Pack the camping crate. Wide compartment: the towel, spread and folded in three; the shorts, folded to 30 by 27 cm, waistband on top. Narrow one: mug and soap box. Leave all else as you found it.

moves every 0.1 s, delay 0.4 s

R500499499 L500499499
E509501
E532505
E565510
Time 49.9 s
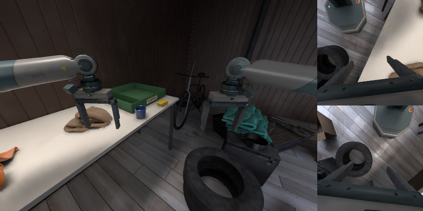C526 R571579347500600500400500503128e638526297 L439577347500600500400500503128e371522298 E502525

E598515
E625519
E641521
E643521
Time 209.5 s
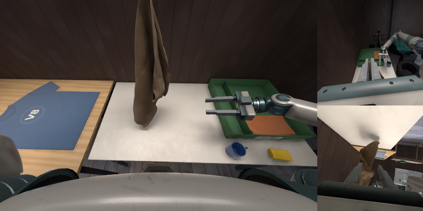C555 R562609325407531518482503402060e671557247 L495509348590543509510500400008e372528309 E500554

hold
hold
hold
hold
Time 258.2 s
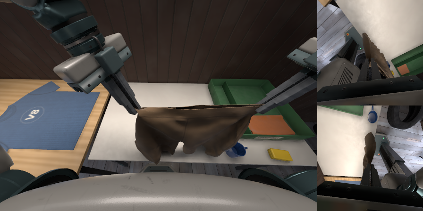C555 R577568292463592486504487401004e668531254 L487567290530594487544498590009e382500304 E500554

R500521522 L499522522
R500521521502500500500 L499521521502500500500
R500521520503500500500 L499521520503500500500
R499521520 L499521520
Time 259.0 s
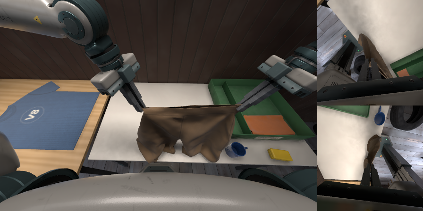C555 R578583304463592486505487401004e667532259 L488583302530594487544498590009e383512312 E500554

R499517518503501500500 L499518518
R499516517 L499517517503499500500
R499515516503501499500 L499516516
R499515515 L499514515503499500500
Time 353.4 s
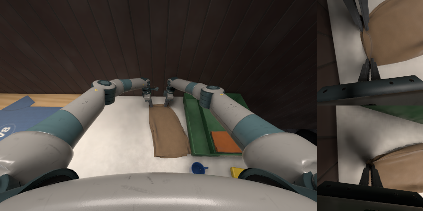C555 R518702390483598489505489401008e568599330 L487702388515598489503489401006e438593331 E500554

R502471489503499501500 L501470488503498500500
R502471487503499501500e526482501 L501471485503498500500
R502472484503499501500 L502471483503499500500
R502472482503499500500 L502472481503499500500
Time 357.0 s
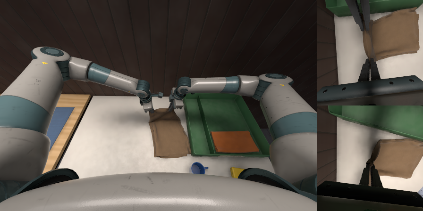C555 R524662353482598509511511401008e616577325 L492662349514598513513511401006e407558333 E500554

R504497477503500500500 L503497475503499501500
R503498475503499500500 L503498474503499501500
R504498472503499500500 L504499471503499500500
R504500471503499501500 L504500470503499500500
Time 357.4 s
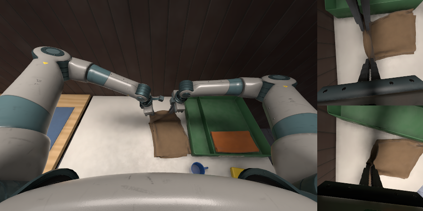C555 R525661347481597512512515402008e618578323 L493661343513598516514514402006e408558333 E500554

R504501470503499501500 L504501468503499500500e511512502
R504502470503499500500 L504501468504498500500e514512503
R504502470503499500500 L504503468
R504503470503500500500e505509493 L504504468503498501500
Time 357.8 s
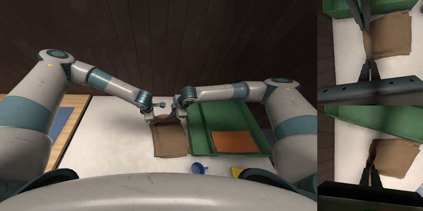C555 R526661339481597516512518402008e621579321 L495661334512597519515517403006e409561333 E500554

R503505470503500500500e504510493 L504505469503499501500
R503507470503499500500 L504507469504499501500
R503509471503499500500 L503509469504499500500
R503510471503499500500 L503510469504498500500
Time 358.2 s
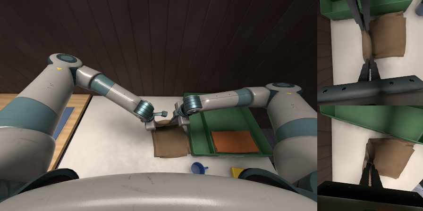C555 R528661329480596519513522403008e624582318 L496661323512596523517521404006e413565334 E500554

R503511472503499500500 L503511470504498501500
R504512473503499500500 L504512471
R504514473503499501500 L504514472503499501500e524529495
R504516474504499501500 L503516473504499500500e523529493
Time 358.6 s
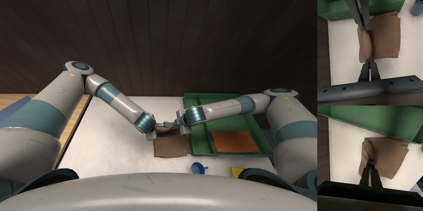C555 R529664319479595523514526404007e626587315 L498664313511595528518525405006e420573335 E500554

R503517475504499501500 L503517473504498500500
R502518476504499500500 L502519474504498501500
R502520477504499500500 L502520476504498501500
R502522479504499500500 L502522478504498501500
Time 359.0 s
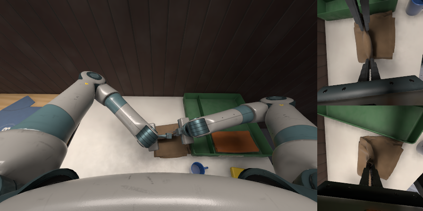C555 R531669310478594526515529406007e627594310 L499669303509595531519529406006e428584333 E500554

R502523480504499501500 L502523479504499500500
R502524482504499501500e502518483 L501524481504498501500
R502524484504499501500e502516484 L501524483504499501500
R501524487504499500500e501514486 L501524486504498501500
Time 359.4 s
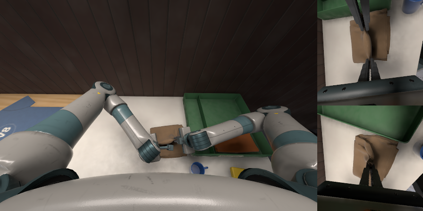C555 R532676302477593530516534407007e628602304 L501676295508593536521534408006e436596330 E500554

R501523490503500500500e501513486 L500523490504499500500
R500522493503500500500e501512487 L500522492503499500500
R500520494503499501500e501509489 L499521494503499500500
R500519495503499501500 L500519495503499500500
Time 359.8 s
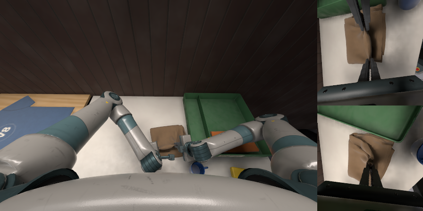C555 R532683297476591534516538409007e629609298 L501683290507592540522537410006e442607325 E500554

R500517496 L499517496e507508494
R500515498502500500500 L500514497502499500500e508505496
R499509498 L499509498e506501499
R499504499
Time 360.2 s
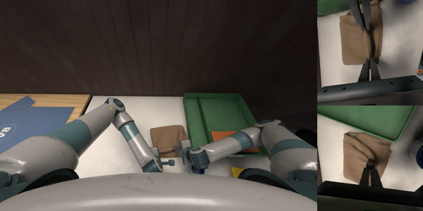C555 R533692294475589537517542411007e629614293 L502692287505590544523541412006e444613320 E500554

hold
hold
L499500500
hold
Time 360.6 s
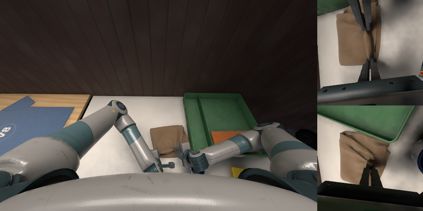C555 R533697294474589539517543412007e629616291 L502697286505589546524543413006e447616318 E500554

R500499499500500500527 L499499499500500500528
R500497498498500499500 L499497497498500500500
R500496496497499499500 L499496496496500499500
R499496495495499499500 L500497494495500499500
R500499492494499499500 L500499492494500499500
R500500489493500498500 L502500488493501498500
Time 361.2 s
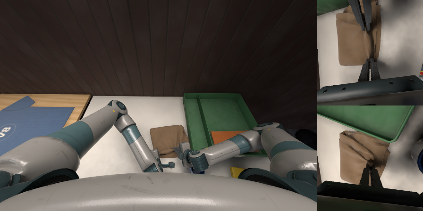C555 R533697294474589539517544412018e629616290 L502697286505589546524543413011e447616318 E500554

R501501486492500498500 L502500486492501498500
R501500483492499498500 L502501483492501498500
R502501483491499498500 L501501483491500498500
R502501483491499498500 L501502483491500498500
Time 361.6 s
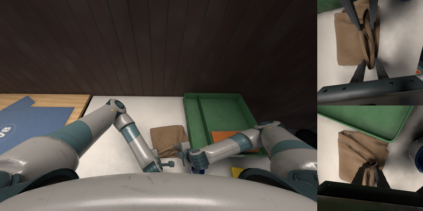C555 R533696292475591534518539410034e629615292 L502696284506591541524538411034e445615319 E500554

R501498485491499498500 L501499485491501498500
R500494488492500498500 L501494488492502498500
R500487491494500499500e498491511 L500487491494502499500
R500479493495501499500 L500479493495502499500e498485510
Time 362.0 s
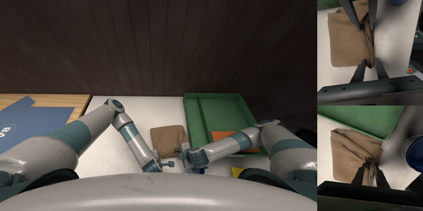C555 R534697287477594525519530406034e628614293 L503697280508594532524529407034e443615319 E500554

R501475496496501499500 L500475496496501499500e499483511
R501476498496501499500 L500476498496501500500
R500480501497501498500 L499480501497501500500
R500482504497501498500 L498482504497501500500
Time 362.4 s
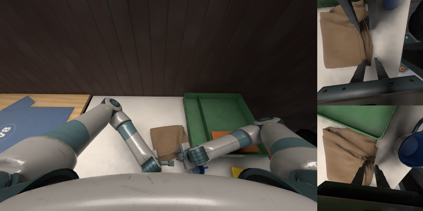C555 R535695283479596516520520404034e628612296 L504695275510597522523520405034e440613320 E500554

R500483508497501498500 L497483508497501500500
R501484512 L496484512497501500500
R501485516498501498500 L496484516497502500500
R501486518498501498500 L496485519
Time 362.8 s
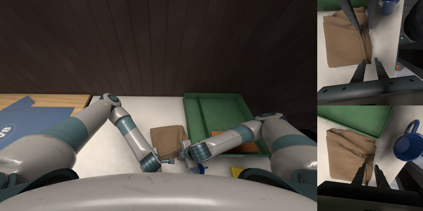C555 R535688283480597512519515403034e628608299 L504688275511598518522515404034e440608324 E500554

R500487521498501498500 L496487521498501501500e486472513
R500488522498501499500 L495490522498501501500e485472512
R501491522498500499500 L495491523498501500500e483471511
R501492522498500499500 L495492523498501500500
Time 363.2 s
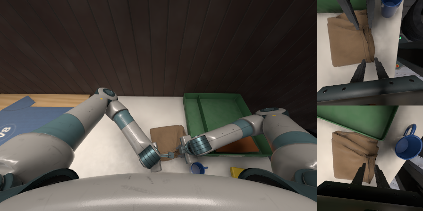C555 R536682286482598509518512402034e628604303 L503682278511598514521511403034e436601327 E500554

R501494521 L495494521
R501495519499501499500 L495496519
R500497514 L496497514499500500500
hold
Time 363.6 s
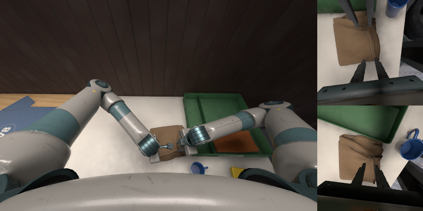C555 R536678293484598507518510402034e628597307 L502679285511599512519509402034e431592331 E500554

R499499502
R499499500500500500500
hold
hold
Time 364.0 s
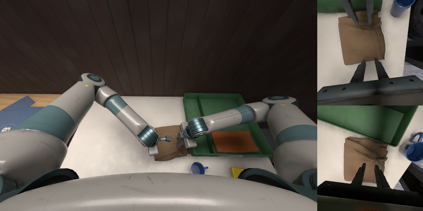C555 R536677300485599505518508402034e628593310 L500677292511599510519508402034e426586333 E500554

hold
hold
L499500500
hold
hold
L499500499
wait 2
R500500505499500499528 L498500505499501500528
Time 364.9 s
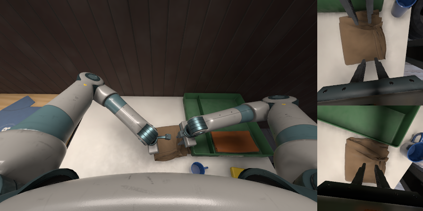C555 R536677302485599505517507402034e628592310 L500677294511599509519507402034e425585333 E500554

R500500512498500499500 L498500512498501500500
R501500519496501499500 L497501520496501500500
R502502523495501498500e497485511 L497502525495501501500e488478504
R503503526495501498500e495485512 L496504528494502501500e489477503
R503504528495501498500 L497505530494502501500e491478504
R503506528494501498500 L496506529494502500500e491483502
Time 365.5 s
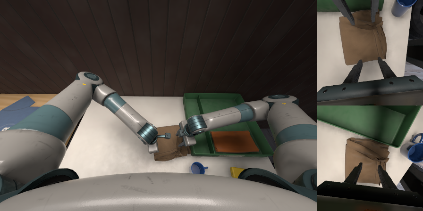C555 R536677304486599504517506402062e628592311 L499677296511599508518506402062e424584333 E500554

R503507527494501497500 L497506529494502500500e493485502
R503508526494501497500 L497508529494502500500e494490501
R503510526495501497500 L497509528495501500500e497493501
R503513526495501498500 L497513527495501500500e499499500
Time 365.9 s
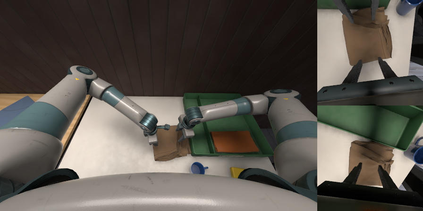C555 R537678312488599498516500401062e627587314 L498678305510600501516499401062e421577334 E500554

R503516525496501498500 L497516526495501500500e502502500
R503517523496501498500 L498518524495501500500
R502519521497501498500 L498519521496501500500
R502518517497501498500 L498518517497501500500
